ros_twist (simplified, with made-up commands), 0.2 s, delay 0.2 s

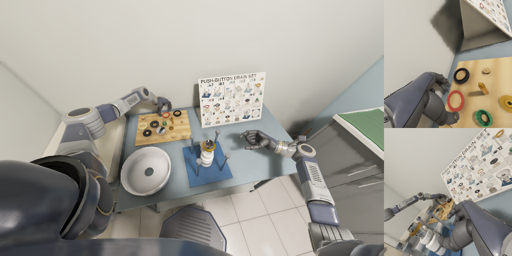R 477 -150 151, -42 90 -14, 91 42 0, 29, tips 15 16 124, 15 77 125, 6 44 75, -10 40 66, -22 39 59. L 675 338 50, 0 0 -100, -91 41 0, 64, tips 15 -8 124, 24 -86 126, 6 -86 125, -10 -40 66, -21 -40 59. Base. Head 13 52. Camera 107 17 664, 60 14 -79, 23 -97 0

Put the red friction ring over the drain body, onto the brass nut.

right_twist: {linear: {x: 0.000, y: 0.000, z: 0.000}, angular: {x: 0.00, y: 0.00, z: 0.00}}
right_gripper: {position: 0.029}
right_thumb: {thumb_x: 0.000, thumb_y: 0.000, thumb_z: 0.000}
right_index: {index_x: 0.000, index_y: 0.000, index_z: 0.000}
right_middle: {middle_x: 0.000, middle_y: 0.000, middle_z: 0.000}
right_ring: {ring_x: 0.000, ring_y: 0.000, ring_z: 0.000}
right_little: {little_x: 0.000, little_y: 0.000, little_z: 0.000}
left_twist: {linear: {x: -0.001, y: 0.001, z: -0.033}, angular: {x: 0.00, y: 0.02, z: 0.00}}
left_gripper: {position: 0.064}
left_thumb: {thumb_x: 0.000, thumb_y: 0.000, thumb_z: 0.000}
left_index: {index_x: 0.000, index_y: 0.000, index_z: 0.000}
left_middle: {middle_x: 0.000, middle_y: 0.000, middle_z: 0.000}
left_ring: {ring_x: 0.000, ring_y: 0.000, ring_z: 0.000}
left_little: {little_x: 0.000, little_y: 0.000, little_z: 0.000}
cmd_vel: {linear: {x: 0.000, y: 0.000}, angular: {z: 0.00}}
head: {pan: 0.00, tilt: 0.00}
